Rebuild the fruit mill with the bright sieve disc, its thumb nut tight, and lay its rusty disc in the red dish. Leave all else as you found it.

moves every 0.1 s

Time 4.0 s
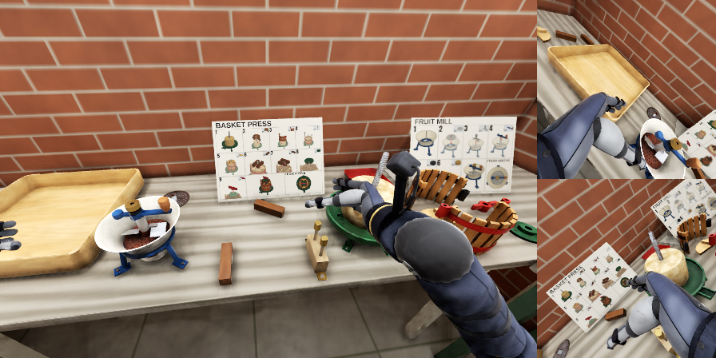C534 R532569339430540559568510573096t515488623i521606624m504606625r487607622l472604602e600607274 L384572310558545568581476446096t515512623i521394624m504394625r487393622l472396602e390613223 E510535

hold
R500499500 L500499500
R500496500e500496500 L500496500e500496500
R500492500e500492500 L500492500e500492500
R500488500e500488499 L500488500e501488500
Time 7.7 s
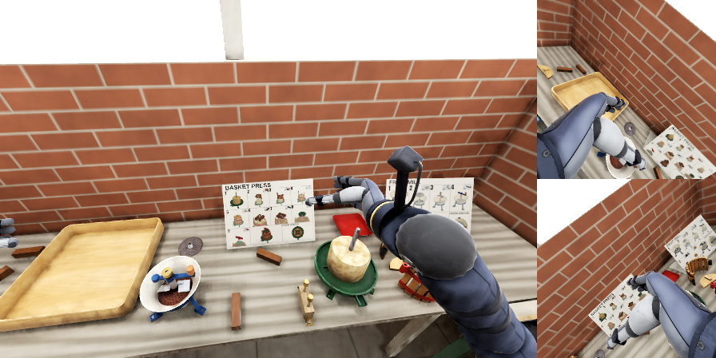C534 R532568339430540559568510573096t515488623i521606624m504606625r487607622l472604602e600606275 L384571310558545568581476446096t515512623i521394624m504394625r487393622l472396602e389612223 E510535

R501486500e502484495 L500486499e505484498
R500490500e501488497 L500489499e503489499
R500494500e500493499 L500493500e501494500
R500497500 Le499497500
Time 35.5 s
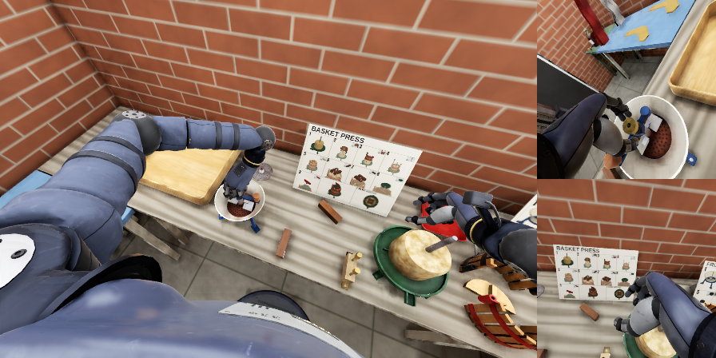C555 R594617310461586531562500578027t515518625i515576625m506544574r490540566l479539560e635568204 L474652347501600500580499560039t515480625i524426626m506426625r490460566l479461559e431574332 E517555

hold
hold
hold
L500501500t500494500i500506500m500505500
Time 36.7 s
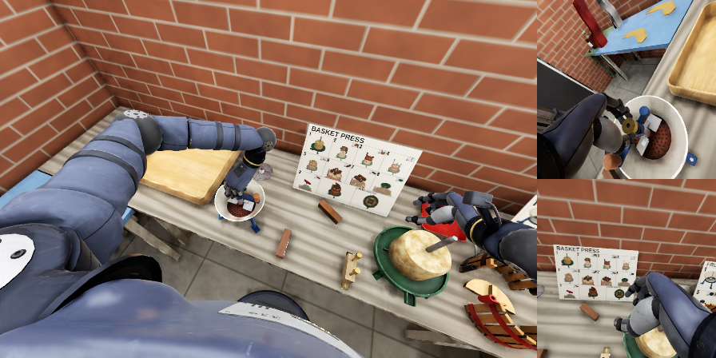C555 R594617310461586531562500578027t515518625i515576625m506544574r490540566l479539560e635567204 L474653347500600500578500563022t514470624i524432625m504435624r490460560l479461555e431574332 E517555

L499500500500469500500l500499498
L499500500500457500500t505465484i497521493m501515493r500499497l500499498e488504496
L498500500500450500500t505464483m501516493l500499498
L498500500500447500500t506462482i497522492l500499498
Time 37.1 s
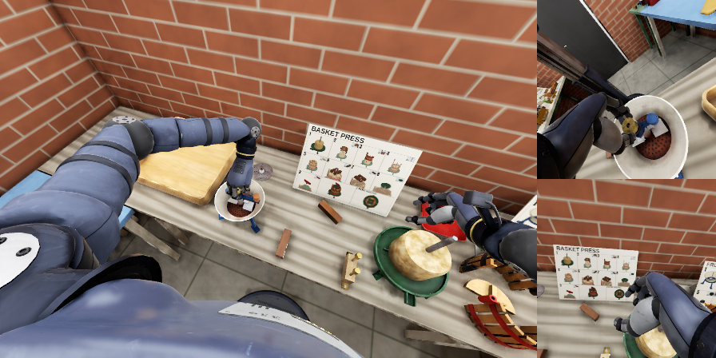C555 R594617310460586531562500578027t515518625i515576625m506544574r490540566l479539560e635567204 L474653347500600500522500597022t514471624i524433625m505435624r490459557l479459552e426576330 E517555

L498500499500447500500r499499499
L498500499500447500500l500499499e464501485
L498500498500447500500
L498500498501446500500r500499499
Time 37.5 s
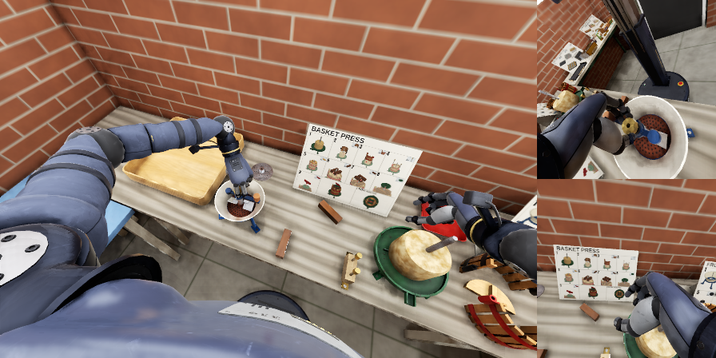C555 R594617310461586531562500578027t515518625i515576625m506544574r490540566l479539560e635567204 L474653347499600500445499584022t513471624i524433625m505435624r490458557l478458551e412577323 E517555

L498500497501446500500e457494475
L498500497500447499500
L499500497500448499500
L499500497500455499500
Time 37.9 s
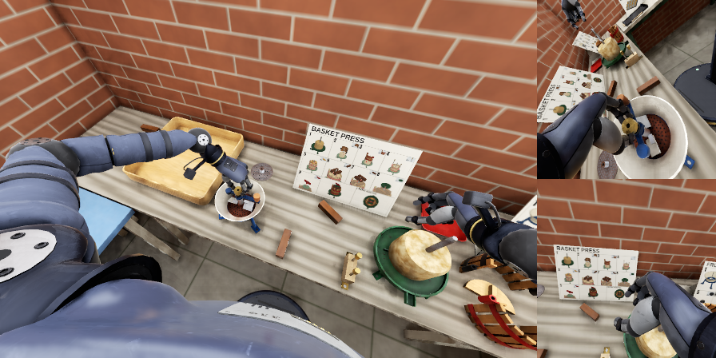C555 R594617310461586531562500578027t515518625i515576625m506544574r490540566l479539560e635568204 L473653347499600500402499521022t512470624i525433625m505434624r490458556l478458551e395574312 E517555

L499500497500462500500
L500500497500465500500t510462482m500518492r500499500e485488489
L500500497501467500500
L500500496500470500500e490502488
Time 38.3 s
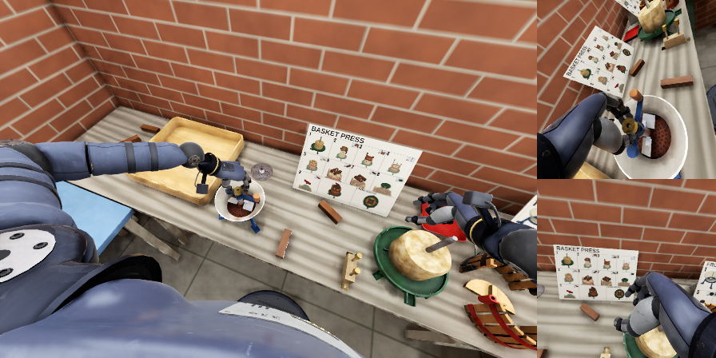C555 R594617310461586531562500578027t515518625i515576625m506544574r490540566l479539560e635568204 L473653347499600500405499470022t513471624i525433625m505435624r490457556l478458551e388570307 E517555

L501500496500471500500e492515484
L501500496500469500500e494522482
L502500496500465500500e498530480
L502500496501462500500e503537479
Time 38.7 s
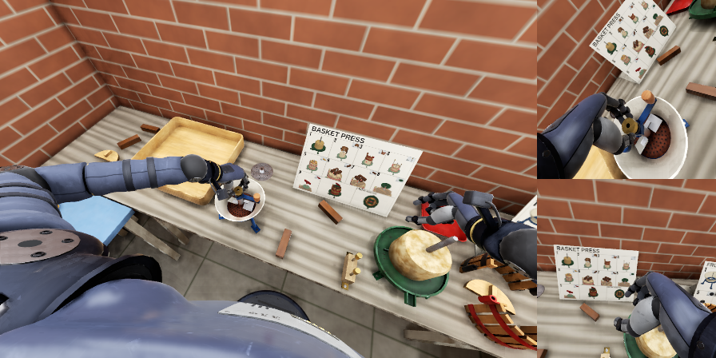C555 R594617310461587531562500578027t515518625i515576625m506544574r490540566l479539560e635567204 L473653347500600499430499428022t513470624i524433625m505435624r490457556l478458551e386579299 E517555

L502500496501457500500e510539484
L503500497500451500500
L503500498500448500500
L503499498501447500500
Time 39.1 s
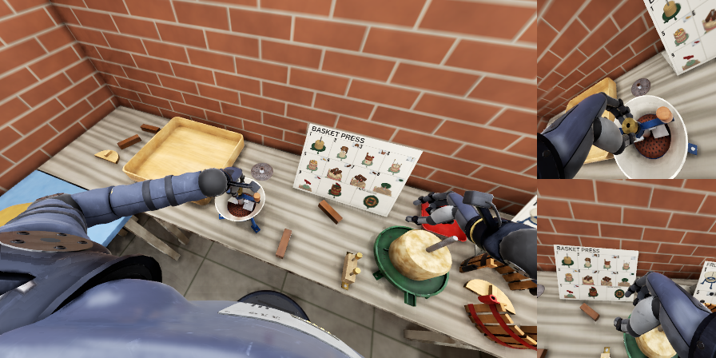C555 R594617310461587531562500578027t515518625i515576625m506544574r490540566l479539560e635567204 L473653347500600499487499401022t513471624i524433625m505435624r490457556l478458551e394596295 E517555

L503499498501453501500
L503499499500464501500i496523492m501517493e536527504
L503499499500478501500
hold
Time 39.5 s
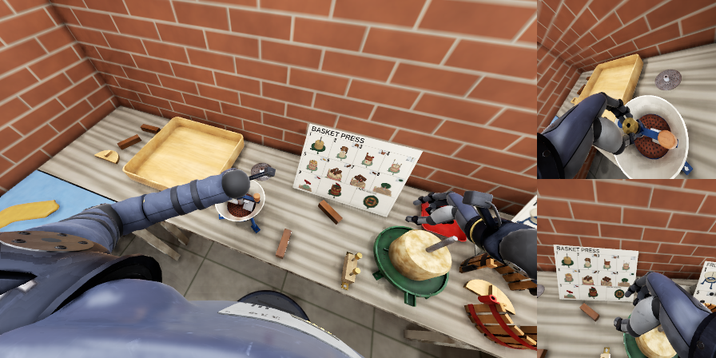C555 R594617310461587531562500578027t515518625i515576625m506544574r490540566l479539560e635568204 L473653346500600500542500409022t514470624i524433625m506434625r490457556l478458551e407608295 E517555

hold
L503500499500500500500
hold
Lt508464484i496522492m499516493
L503499499t504481494i498511497m500508497
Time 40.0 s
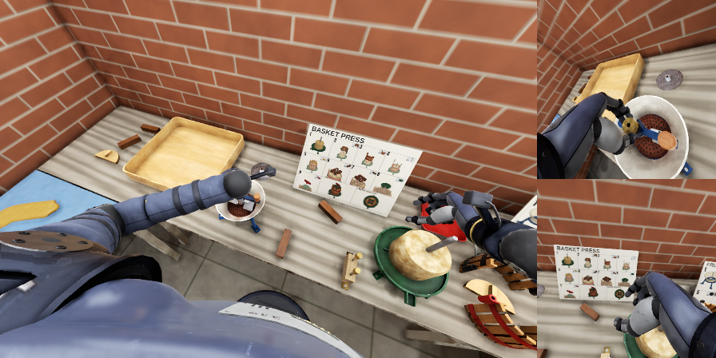C555 R594617310461587531562500578027t515518625i515576625m506544574r490540566l479539560e635568204 L473653346500600500542500409023t514471624i524432625m506434625r490457556l478458551e408609296 E517555

Lt500501500i501500500m501500500
L502498500t500502500i501499500m501499500
Lt500502500i500498500m500498500
L502499499500510499500t500503500i499497500m500497500
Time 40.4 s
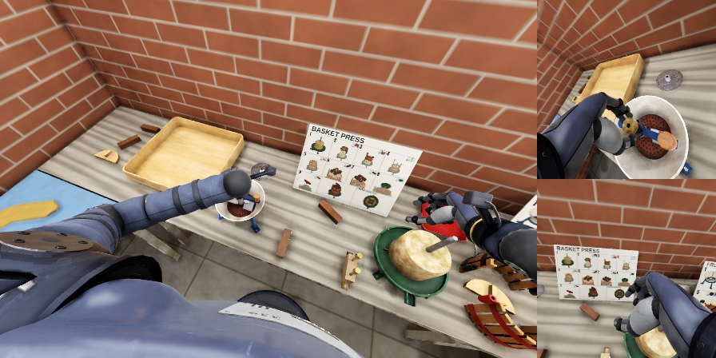C555 R594617310461587531562500578027t515518625i515576625m506544574r490540566l479539560e635568204 L474652347500600500542500409028t514474624i525430626m507431625r490457556l478458551e408609296 E517555

L502499499500526500500t500508500i499493500m500494500r500502502l500501502
L500500499500539500500t501507500i499495500m500494500r500503504l500501503
L498500500500548500500t501504500i500499500r500503504l501502506e459460499
L497500500499551500500i500502500m500501500r500501506l500501504
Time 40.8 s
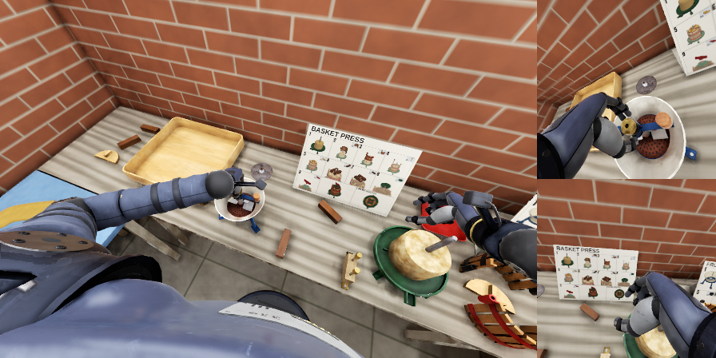C555 R594617310461586531562500578027t515518625i515576625m506544574r490540566l479539560e635568204 L474653346499600500490500401041t515480624i524425626m506424626r490460560l478460554e395597295 E517555

L499499500499551499500l500500503
L500499500499548499500r500499503l500500502
L500499500500542499500t500499500r500500502e488463513
L499499501500537498500r500500502e495462519
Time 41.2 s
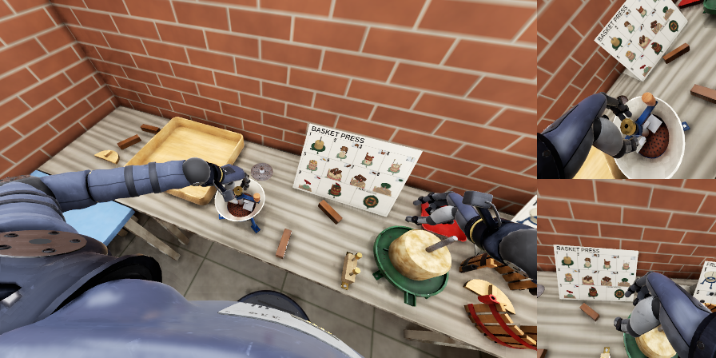C555 R594617310461586531562500578027t515518625i515576625m506544574r490540566l479539560e635567204 L474652346499600499427499431039t515480624i524427626m506427625r490460564l478460558e386581298 E517555

L498499502500534499500l501500501e501468520
L498500502500531499500e505477518
L499500502500529499500
L499499502500530500500l500501501
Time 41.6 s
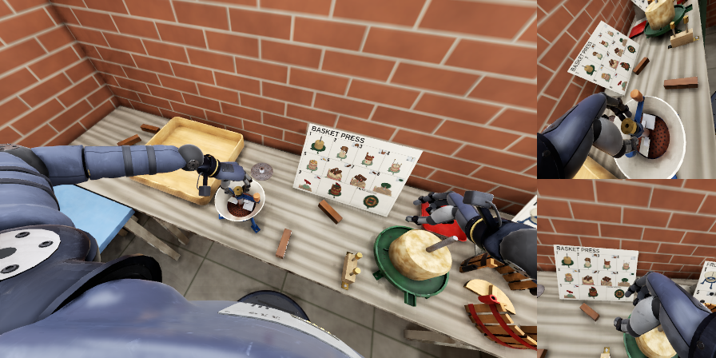C555 R594617310461587531562500578027t515518625i515576625m506544574r490540566l479539560e635567204 L473652347499600500404500473038t515480624i524427626m506427625r490460566l479460559e387571305 E517555

L500500501499534500500
L501500500499538499500e517506515
L502499500500543499500
L501499501500548500500
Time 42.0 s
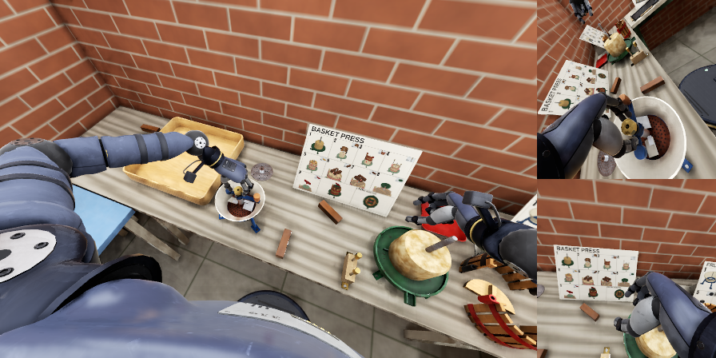C555 R594617310461587531562500578027t515518625i515576625m506544574r490540566l479539560e635568204 L473652347500600500404500529038t515480624i524427626m506427625r490460566l479461560e394574312 E517555

L501500501500552500500e536509526
L501500501500553500500
L501500501500553501500
L501500500500553501500e542500523
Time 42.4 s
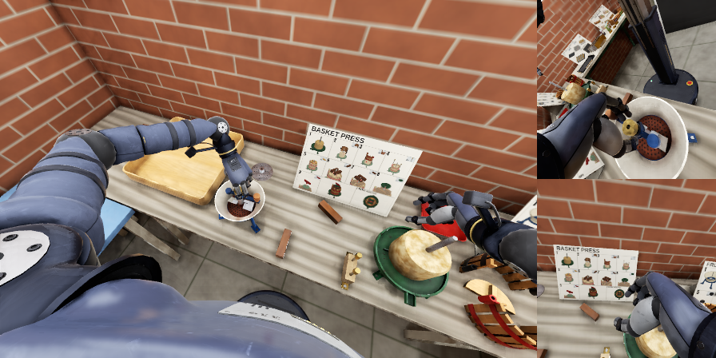C555 R594617310461587531562500578027t515518625i515576625m506544574r490540566l479539560e635568204 L473652347501600500444500583038t515480624i524427626m506427625r490460566l479461560e410577322 E517555

L500500500500553501500
L500500500501553501500
L501500500501554501500e532495513
L500500500501554501500
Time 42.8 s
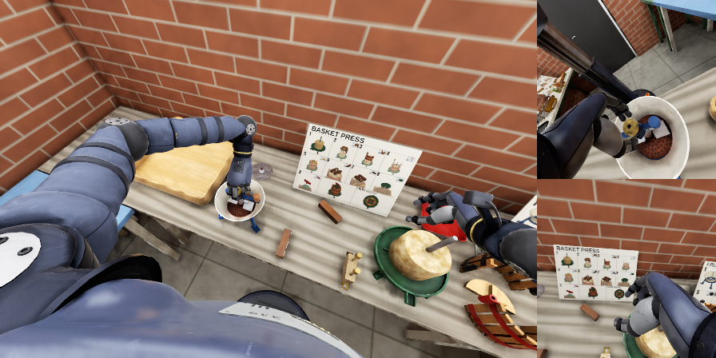C555 R594617310461587531562500578027t515518625i515576625m506544574r490540566l479539560e635567204 L474652347501600500531500595038t515480624i524427626m506427625r490460566l479461560e425575329 E517555

L500500500501549501500
L500500500500539501500
L500500500500526501500
L500501500501512501500
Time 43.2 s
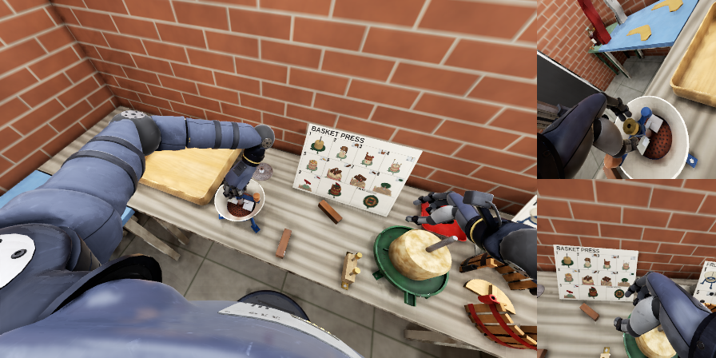C555 R594617310461586531562500578027t515518625i515576625m506544574r490540566l479539560e635567204 L474652347501600499579500562038t515480624i524427626m506427625r490460566l479461560e431574332 E517555

hold
hold
L500500500500500500500t500498500i500503500m500503500
L500501500t500490500i500512500m500511500
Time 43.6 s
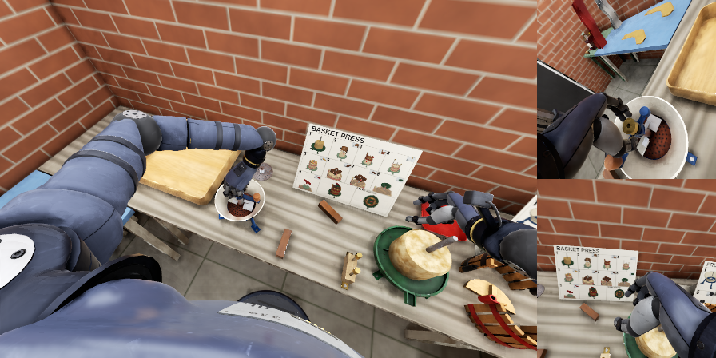C555 R594617310461586531562500578027t515518625i515576625m506544574r490540566l479539560e635567204 L474652347500600500580500559035t515478624i524429626m506429625r490460566l479461560e431574332 E517555

Lt500489500m500511500
Lt500497499i499502499m500502499
Lt501485495i498507497m499505496r500500498l500499498
Lt503470488i498514494m499512493r500500497l501500497
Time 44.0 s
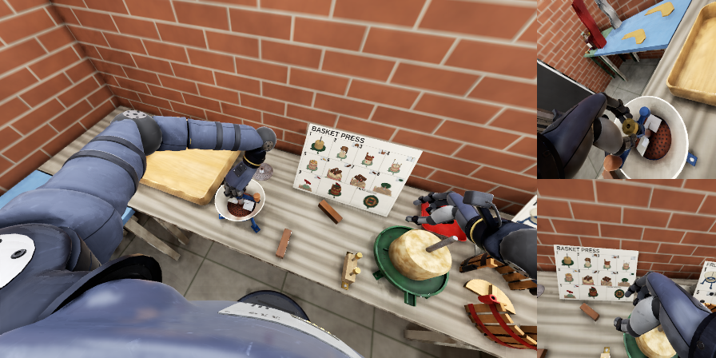C555 R594617310461587531562500578027t515518625i515576625m506544574r490540566l479539560e635567204 L474653347500600500580500560025t515472624i524433625m506433625r490460565l478461558e431574332 E517555

Lt504463484i498519493m499517492r500500497l501500497
L500499500500497500500t504465484r500500497l501499498
L500499500500484500500t504464484i497521493m500519492r500500497l501500498e499499500
L499499500500470500500r500500497l500500498
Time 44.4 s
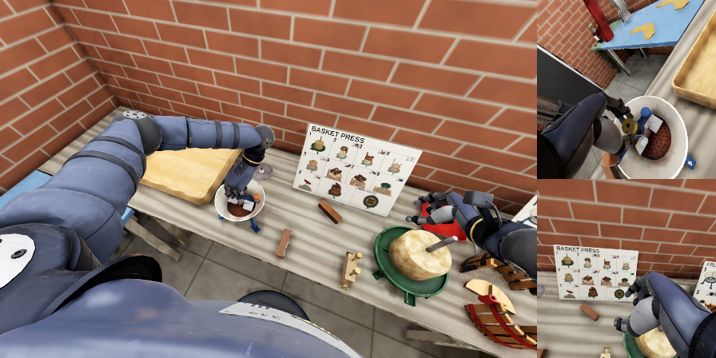C555 R594617310461586531562500578027t515518625i515576625m506544574r490540566l479539560e635567204 L474653347500600500569500572023t514471623i525434625m507434624r490460561l479460555e431574332 E517555

L499499500500458500500r500500497l500500498
L499499500500450500500t507464483l500500498
L499500500500448499500t508463483r500499497l500499498e473504490
L499500499501448499500
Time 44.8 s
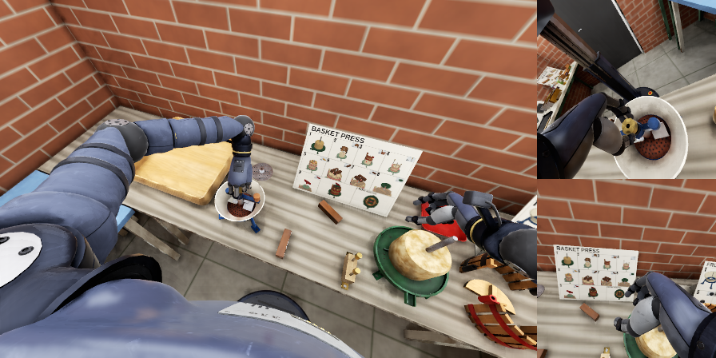C555 R594617310461586531562500578027t515518625i515576625m506544574r490540566l479539560e635567204 L474653347500600500502500600022t513471623i526434625m507434625r490460558l479460553e423576328 E517555

L499499499501447500500
L498499499500447500500r499499499l500499499e460500481
L498500499500447499500
L499500498500447499500
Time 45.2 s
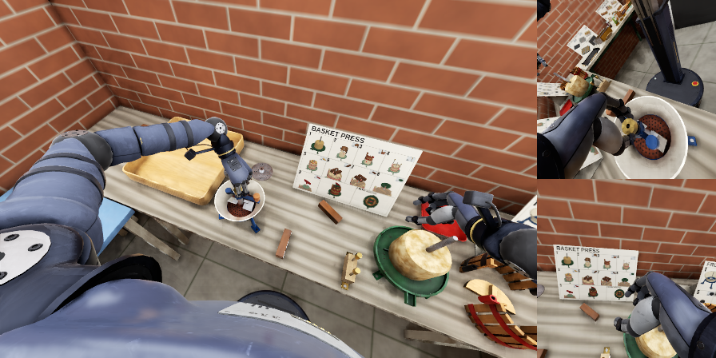C555 R594617310460586531562500578027t515518625i515576625m506544574r490540566l479539560e635567204 L473652347500600500429500571022t513471623i526435625m507434625r490459557l478459552e406577320 E517555

L499500498500447500500t509463483r500498499e460490474
L499500498501449500500
L499500497501456500500
L499500497500462500500
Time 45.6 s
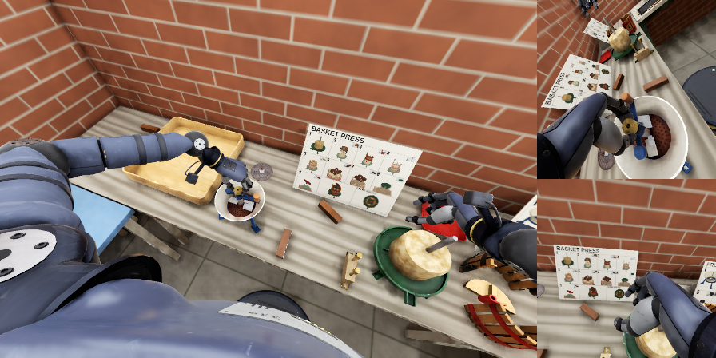C555 R594617310461586531562500578027t515518625i515576625m506544574r490540566l479539560e635567204 L473652347499600500400499506023t514472624i526434625m507434625r490457556l478458551e392573310 E517555

L499500497500465500500
L499500496501468500500
L500500496501471500500e490501488
L500500496500472500500e492512485
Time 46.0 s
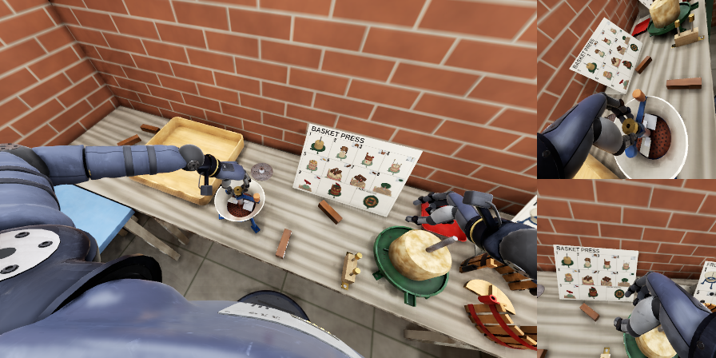C555 R594617310461587531562500578027t515518625i515576625m506544574r490540566l479539560e635567204 L473652347499600499409499459023t515471624i526434625m507434625r490457556l478458551e387571305 E517555

L501500496500470500500e494521482
L501500496501466500500e497530479
L501500496501462500500e503537479
L502500496501457501500t509463482i495520492
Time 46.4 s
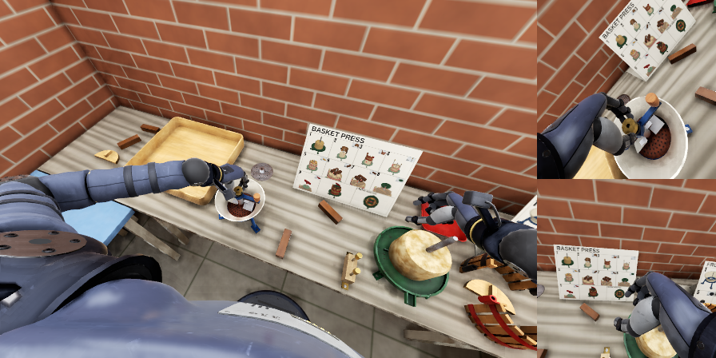C555 R594617310461587531562500578027t515518625i515576625m506544574r490540566l479539560e635568204 L473653347500600499443499418022t515471624i526434625m507434625r490457556l478458551e386583297 E517555

L502500497501452501500
L502500497501448501500
L503499497500447501500
L503499498500454501500
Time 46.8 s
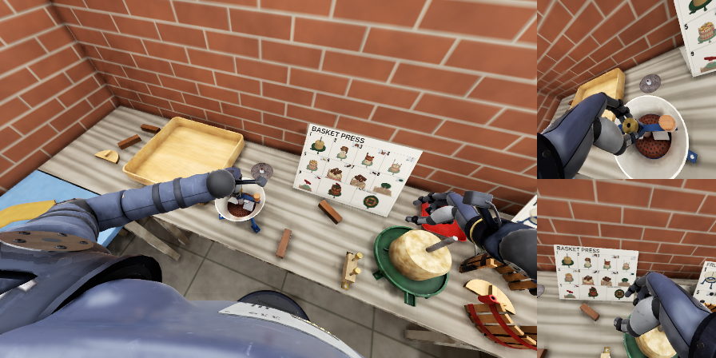C555 R594617310461587531562500578027t515518625i515576625m506544574r490540566l479539560e635567204 L473652347501600499516499401023t519471623i524433625m507435624r490457556l478458551e398601295 E517555

L504499498501465501500t504463483i497523492m499517493
L503499498501478501500e523515504
hold
Lt503464483
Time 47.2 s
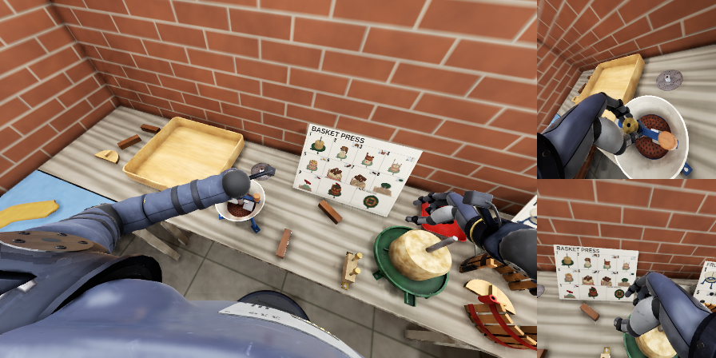C555 R594617310461587531562500578027t515518625i515576625m506544574r490540566l479539560e635568204 L473652346500600500542500409023t518471623i524433625m506435625r490457556l478458551e407608296 E517555

hold
Lt502465485i497522493
L503499499t501482494i498511497m499508497
L503498499t501500500i499500500m500500501
Lt501501500i500498500m500499500
Lt501502500i500498500m501498500
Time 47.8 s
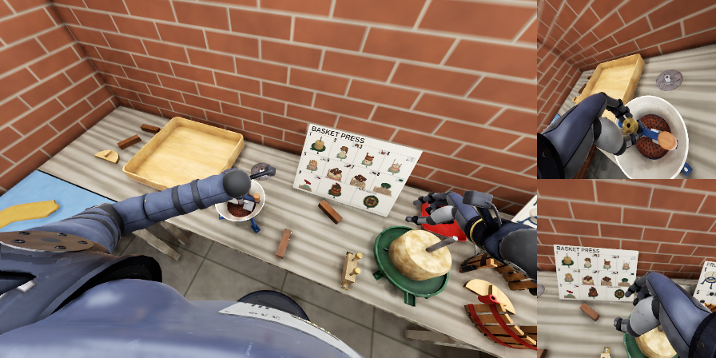C555 R594617310461587531562500578027t515518625i515576625m506544574r490540566l479539560e635567204 L473652346500600500542500409027t518473624i524430626m506433626r490457556l478458551e408608296 E517555

L502499499500510500500t500503500i500497500m501497499
L501499500500525500500t499507500i500495499m501494499r500502502l500501502
L500500500499539500500t498506500m500495499r500501504l501503503
L499500499499548500500t498504500i500499500r500503504l501502505
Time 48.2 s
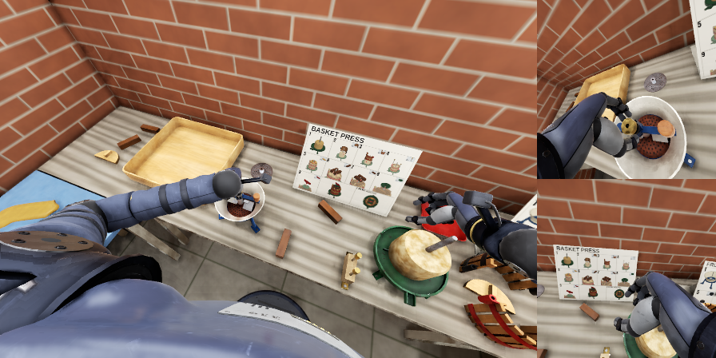C555 R594617310460586531562500578027t515518625i515576625m506544574r490540566l479539560e635567204 L474652346500600499510499400038t518478624i524426625m507427625r490458558l478460553e399602295 E517555

L498499499500552499500t498501500m500500501r500501505
L499499499500552499500r500500504l500500503
L499499500500548499500r500500504e480460508
L499499501500541499500r500500502l500500502
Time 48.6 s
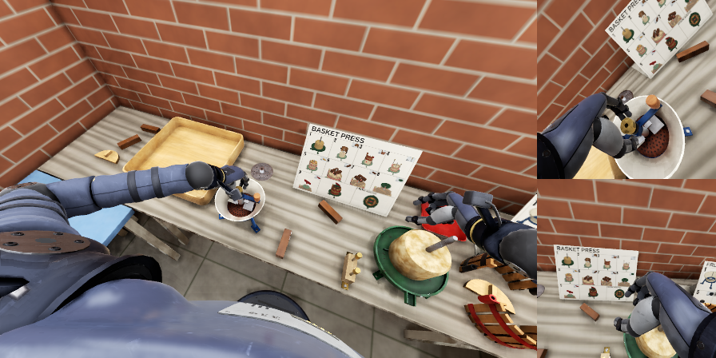C555 R594617310461587531562500578027t515518625i515576625m506544574r490540566l479539560e635567204 L474652346499600499439499421039t516480624i524426626m507426626r490459564l478461557e387585296 E517555

L499499502500536499500t499500501r500500502
L499500501500534499500l500500502
L499500501500533499500
L499500501500532500500r500500501
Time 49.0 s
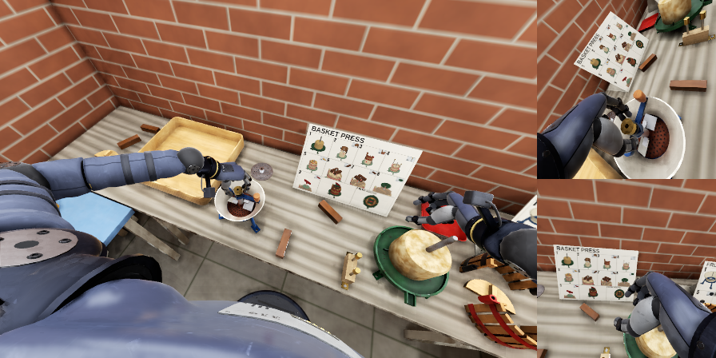C555 R594617310461587531562500578027t515518625i515576625m506544574r490540566l479539560e635567204 L473652346499600500407499462039t515480625i524426626m507427626r490459566l478461560e386577301 E517555

L500500502500533500500
L500500501500537500500l501500500
L501499501500541499500
L501499500499546499500e526509522
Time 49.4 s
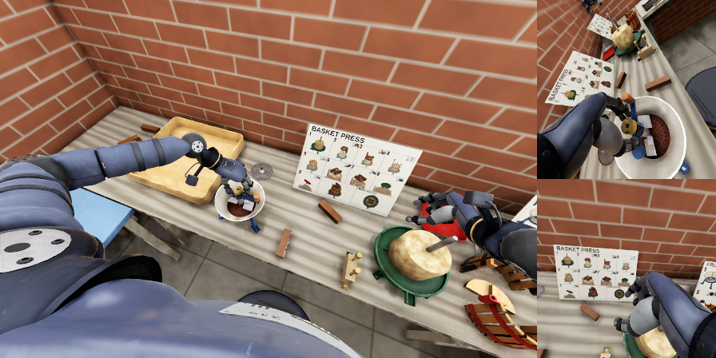C555 R594617310461587531562500578027t515518625i515576625m506544574r490540566l479539560e635567204 L473652347499600500401499516039t515480625i524426626m507427626r490460566l479461560e392579307 E517555

L501499500500550500500
L501500501500552500500
L501501501499553501500
L501500500500554501500e542501526
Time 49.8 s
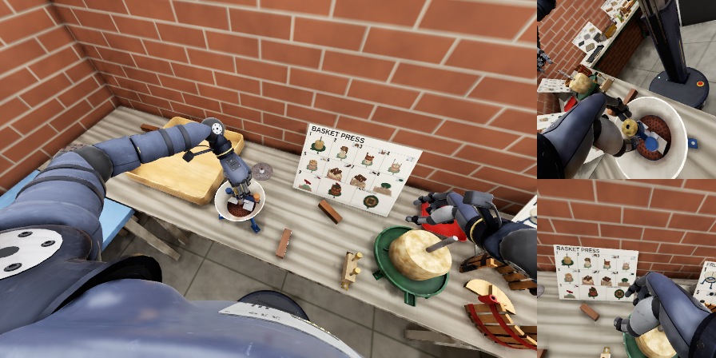C555 R594617310461587531562500578027t515518625i515576625m506544574r490540566l479539560e635567204 L473652347501600500441500580039t515480625i524426626m507427626r490460566l479461560e407583318 E517555

L501500500500554501500e540492525
L501500500500553501500
L500500500501553501500
L500500500501553501500
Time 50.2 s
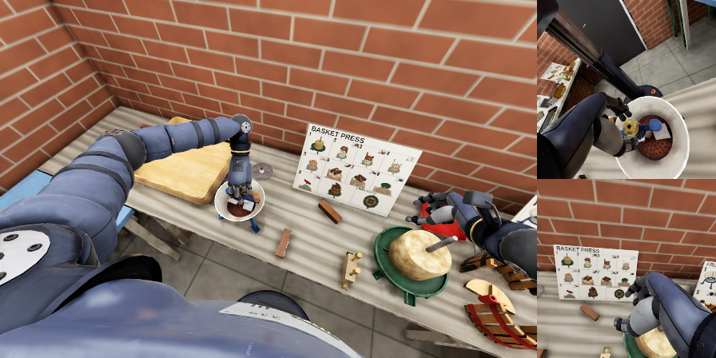C555 R594617310461587531562500578027t515518625i515576625m506544574r490540566l479539560e635568204 L474652347501600500507500600039t515480625i524426626m507427626r490460566l479461560e422581326 E517555

L501500500501553501500e525487513
L501500500501547501500e518481512
L500500500500536501500e513480510
L499500500500521501500
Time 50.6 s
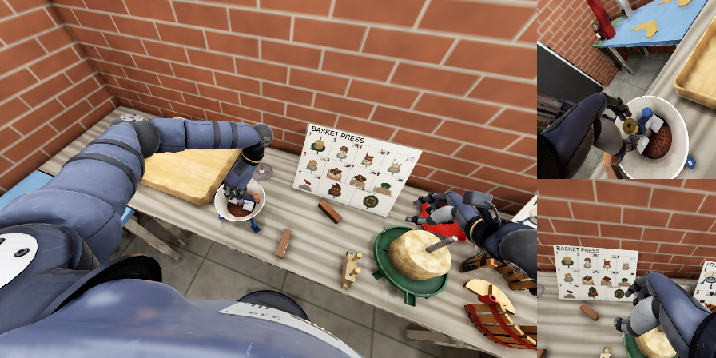C555 R594617310461586531562500578027t515518625i515576625m506544574r490540566l479539560e635568204 L474652347501600500576500565039t515480625i524426626m507427626r490460566l479461560e430574331 E517555

L499500500500508501500
hold
L500500500500500500500
Lt500498500i500501500m500501500
